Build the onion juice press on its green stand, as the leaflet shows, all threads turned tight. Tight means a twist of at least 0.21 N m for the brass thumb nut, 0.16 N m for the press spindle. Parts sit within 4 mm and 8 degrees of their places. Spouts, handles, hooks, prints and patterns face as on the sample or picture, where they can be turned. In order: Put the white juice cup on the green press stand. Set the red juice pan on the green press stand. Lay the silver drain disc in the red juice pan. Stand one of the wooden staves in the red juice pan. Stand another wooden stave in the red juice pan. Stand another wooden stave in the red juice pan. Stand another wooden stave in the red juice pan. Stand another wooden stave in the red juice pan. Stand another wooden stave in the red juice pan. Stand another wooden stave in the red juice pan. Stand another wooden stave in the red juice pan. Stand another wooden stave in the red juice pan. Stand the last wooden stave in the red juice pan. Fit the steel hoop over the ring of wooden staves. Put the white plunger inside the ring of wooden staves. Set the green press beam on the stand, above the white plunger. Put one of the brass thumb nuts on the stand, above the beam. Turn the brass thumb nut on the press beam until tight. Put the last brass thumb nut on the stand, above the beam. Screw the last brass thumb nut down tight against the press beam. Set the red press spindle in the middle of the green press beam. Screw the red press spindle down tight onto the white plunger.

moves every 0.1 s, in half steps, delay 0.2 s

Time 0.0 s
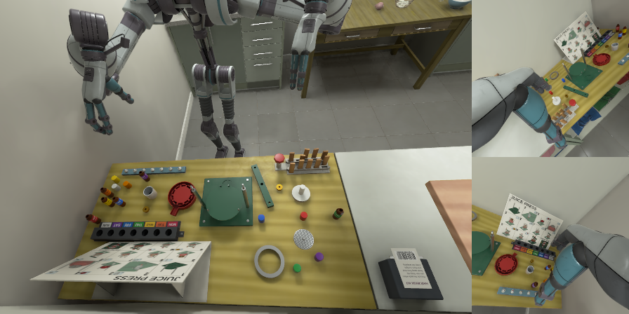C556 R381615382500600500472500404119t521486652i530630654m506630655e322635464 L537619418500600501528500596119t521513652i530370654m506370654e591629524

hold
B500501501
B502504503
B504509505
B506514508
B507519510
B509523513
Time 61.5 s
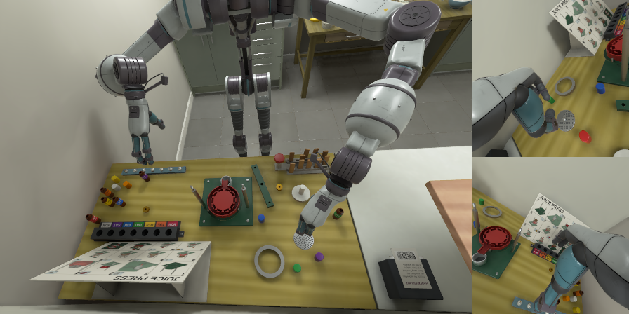C556 R402642374499600499493499400119t521477646i530639648m506640649e329635475 L535691304496600494564507577012t524465633i526419635m509446593e612598416

R482478524501494498500 L501534490
R490490514 L499518498
hold
L500502500
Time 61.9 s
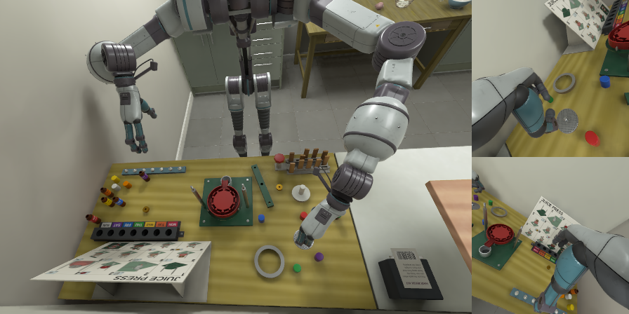C556 R398636380500600499498499400119t521477646i530639648m506640649e325629482 L535697301495600494566508575012t524465633i526419635m509446593e609606415

hold
hold
R500500500500498500500
L500500500
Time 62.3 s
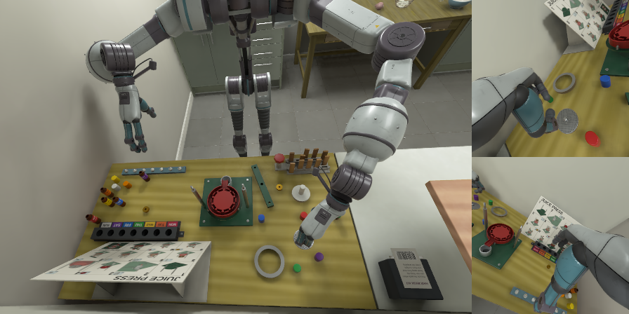C556 R398637380500600499498499400119t521477646i530639648m506640649e325629482 L535698301495600494565508575012t524465633i526419635m509446593e609606415

R500500500 L499504502
L499508502
L499510502e499498498
hold
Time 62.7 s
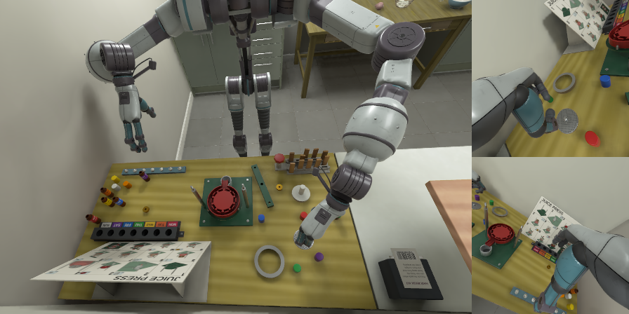C556 R398637380500600499499499400119t521477646i530639648m506640649e324629482 L535699301495600493565508575012t524465633i526419635m509446593e609606415

hold
hold
L502518501
L502536499
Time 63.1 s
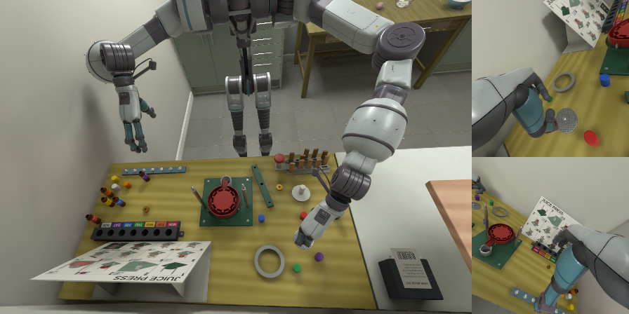C556 R398637380500600499499499400119t521477646i530639648m506640649e324629482 L535699301495600493565508575012t524465633i526419635m509446593e609606414

L502550499
L503548497
L502550499e486528498
L502550499e485528495
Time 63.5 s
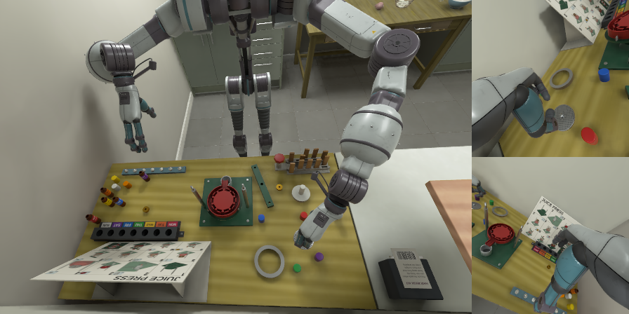C556 R398637379500600499499499400119t521477646i530639648m506640649e324629482 L536710301495600494566508575012t524465633i526419635m509446593e607612414

L501548498500500500500
L502552501
L502544501
L501532498
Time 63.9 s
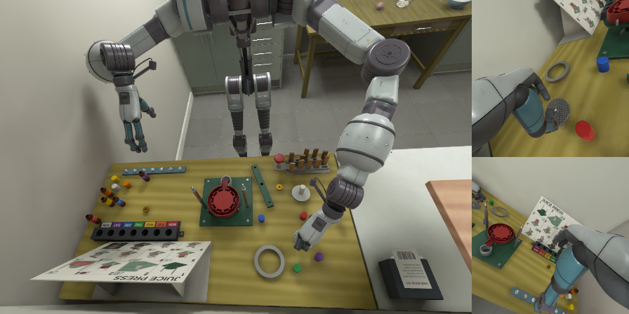C556 R398637380500600499499499400119t521477646i530639648m506640649e324629482 L536719301495600494566508575012t524465633i526419635m509446593e604619414

L498518499
L500506500
hold
hold
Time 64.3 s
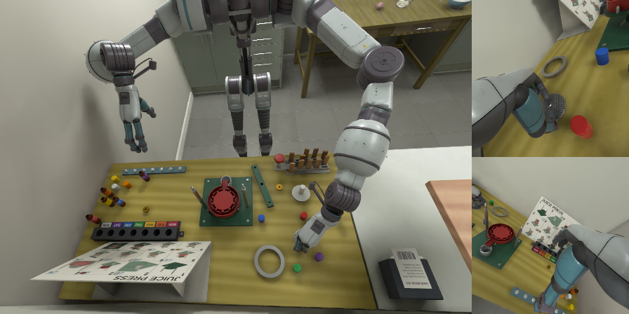C556 R398637380500600499499499400119t521477646i530639648m506640649e324629482 L536723301495600494566508575011t524464633i526419635m509446593e603622414

Lt500499500i500501500
Lt500496500i500505500
hold
Li500505500
Li500505500
Li500505500
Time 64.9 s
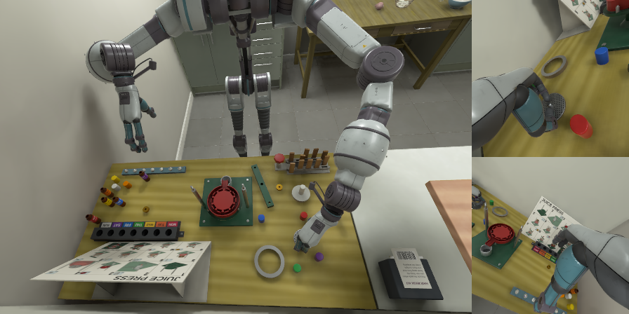C556 R398637380500600499499499400119t521477646i530639648m506640649e324629482 L536723301495600494565508575005t524461633i526424635m509446593e603622414

Lt500498500i500505500
Lt500497501i500501500
Lt500496501i500499500
Lt500500501
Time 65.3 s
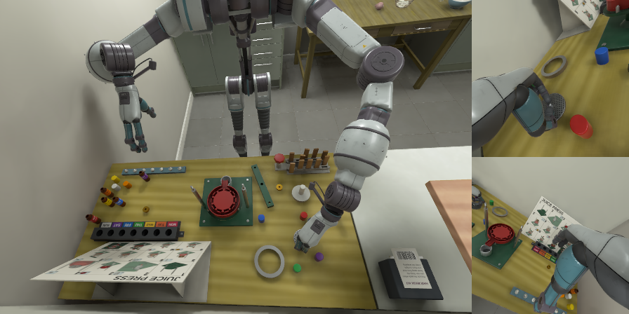C556 R398637380500600499499499400119t521477646i530639648m506640649e324629482 L536723300495600494566508575001t524459633i527428636m509446593e603622414

Lt501500499i501504498m500500499
Lt501498498i501507497m500500496
Lt501496498i501508497
Li501506498m500500496
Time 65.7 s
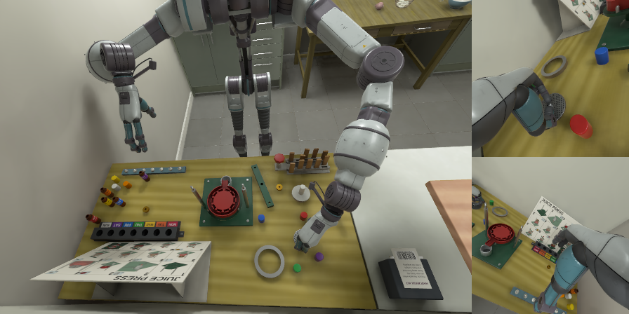C556 R398637380500600499499499400119t521477646i530639648m506640649e324629482 L536723301495600494565508575000t524458632i527429635m509446591e603623414

Lt501494498m500500496
Lt500496499i500503499m500500496
Lt500498499i500502499m500500496
Lm500500496
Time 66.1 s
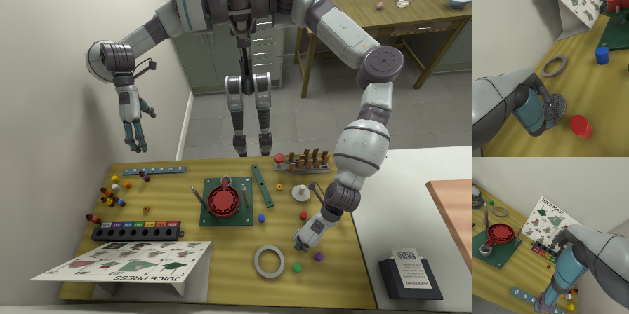C556 R398637380500600499499499400119t521477646i530639648m506640649e324629482 L536723301495600494565508575000t524457633i527430635m509446586e603622414

hold
L499502502
hold
hold
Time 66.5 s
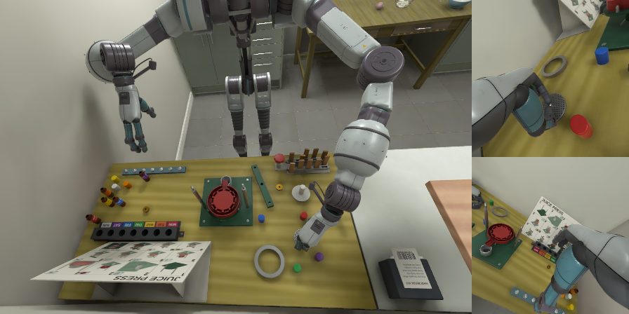C556 R398637380500600499499499400119t521477646i530639648m506640649e324629482 L536723301495600494565508575000t524458632i527430635m509446582e603622414

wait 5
Lm500499499
hold
hold
L500492500
L500480500
L501472498
L498474499e505478497
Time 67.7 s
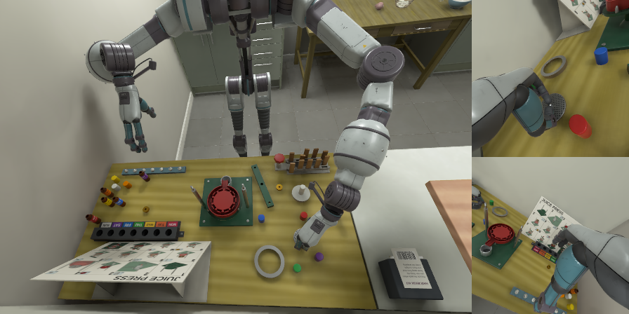C556 R398637380500600499499499400119t521477646i530639648m506640649e324629482 L536723301495600494566508575001t524458632i527430635m509445581e604621414

L499484502t501497499e501484498
L500494500t501496499i501504498m500500499e500494500
Lm500500498
Lt501495498i501505498
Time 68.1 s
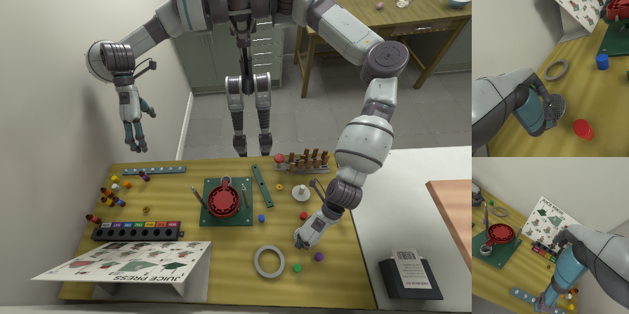C556 R398636380500600499499499400119t521477646i530639648m506640649e324628482 L536718301495600493565508575000t524458633i527430635m509445581e604618414

Lt501494498
Rt500501501i501499501m500499500 Lm500500499
Rt500504503i502496503m501497502 Lt501494498i501506497
Rt501508505i503492505m502494504
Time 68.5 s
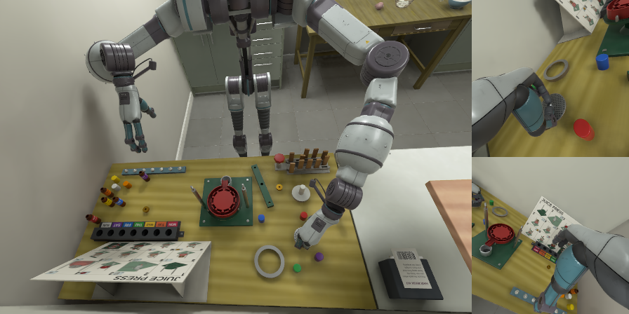C556 R398637379500600499499499400119t521477646i530639648m506640649e324628482 L536718301495600494565508575000t524457633i527430635m509445579e604618414

Rt500508505i503491505m503492505
Rt500506503i502494502m502493503
hold
hold
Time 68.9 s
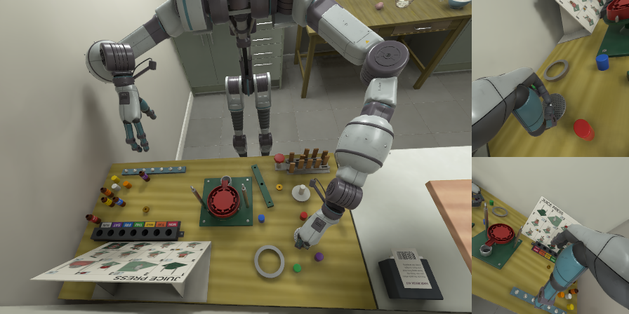C556 R398637380500600499499499400119t521485651i533628654m508632654e324629482 L536718301495600494565508575000t524457633i527430635m509445579e604618414

hold
Rt500502500i500502499m500498500 L500490500
Rt500505501i500498499m500494500 L500480500
Rt500507501i500496499m500491500 L500472500
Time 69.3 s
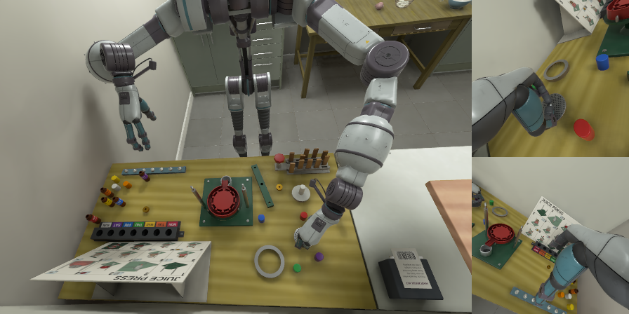C556 R398637380500600499499499400119t521486652i533624655m509630654e324629482 L536718301495600494565508575000t524457633i527430635m509445579e604618414

Rt500509501i500493499m500490500 L500470500
Rt500510500i500492499m501490500 L500462500
Rt500511500i500490500m501490500 L500448500e513464500
Rt500511500i501490500m500489500 L494422500e515446500
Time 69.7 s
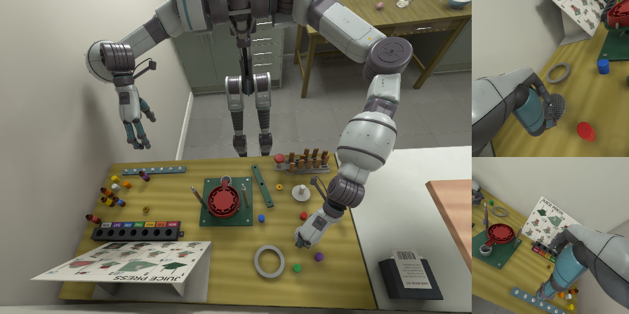C556 R398637380500600499499499400099t521498653i533616655m509618654e324629482 L536711301495600494565508575000t524457633i527430635m509445579e606614414

Rt500511500i501490500m500489500 L480404498e507438496
Rt500511500i500489500m500489500 L443418489500498500500e477444478
Rt500511500i500489500m500489500 L403452481502496501500e443458460
Rt500510500i500489500m500489500 L378476474502494501500
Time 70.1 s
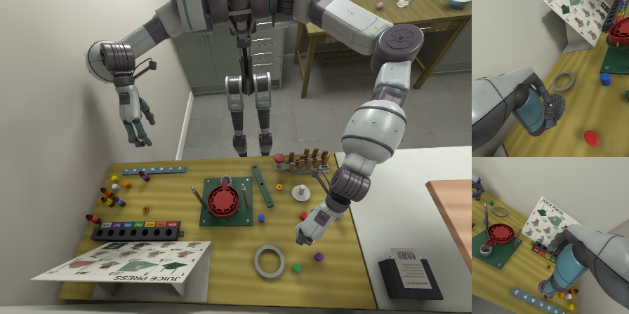C556 R398636380500600499499499400071t521512653i534602655m509604654e325628482 L531693300495600493565509576000t524457633i527430635m509445579e607602413

Rt500510500i500494500m500489500 L373478470500494500500
Rt500509500i500495500m500495500 L374474481500494500500e411466456
Rt500502500i500496500m500496500 L378474496500494500500e413458463
Rt500502500 L380468518498494499500
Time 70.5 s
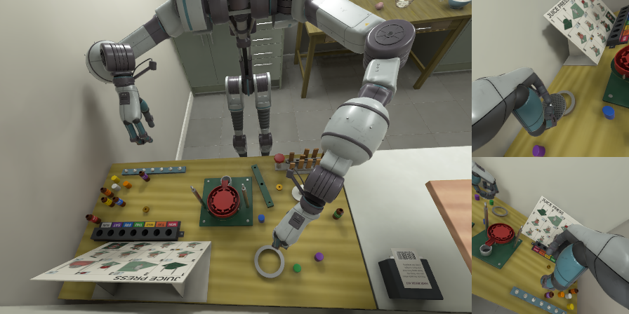C556 R398637379500600499498499400047t521524653i534592655m509591654e324629482 L505689294495600495562508578000t524457633i527430635m509445579e589596402

L385470540498494499500
Rt501510498i499495499m500495499 L397466563498492499500
Rt500502500i500499500m500499500 L411464580500492500500
Rt500504500i500498500m500498500 L427464597502494501500e493448502
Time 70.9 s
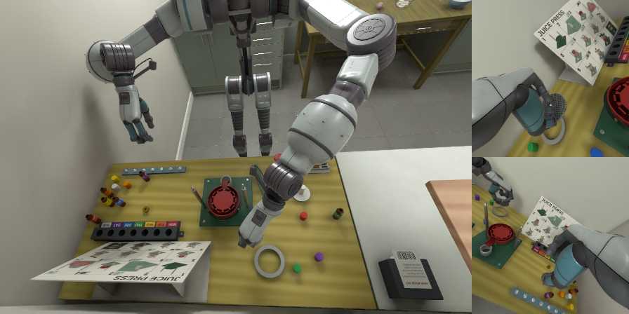C556 R398637380500600499499499400040t522528653i534588654m509588654e325629482 L481682302496600493558508581000t524457633i527430635m509445579e576585398

Rt499497501i500502501m500502501 L438470607502494501500e505462506
Ri500502500 L444476608500494500500e509476505
L445488605500494500500e503494503
L456532583502496501500e493524496
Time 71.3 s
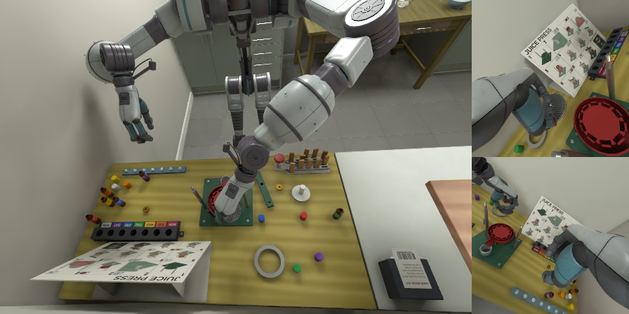C556 R398637380500600499499499400039t521529653i533588655m509588655e324629482 L466676324496600492554509584000t524457633i527430635m509445579e576576399

Rt500499500 L469570553502498501500e488550490
L487592528e489564488
L498578506e492556491
L501552496e494538498
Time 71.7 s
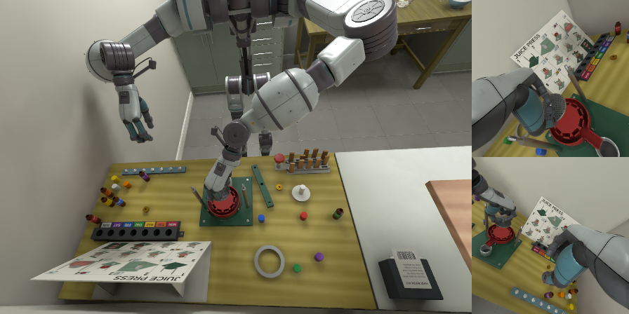C556 R398637380500600499499499400041t521528653i534589654m509588655e324629482 L459688337496600493552508585000t524457633i527430635m509445579e574586397

L500538500e494528498
L499520504e496516499
hold
hold
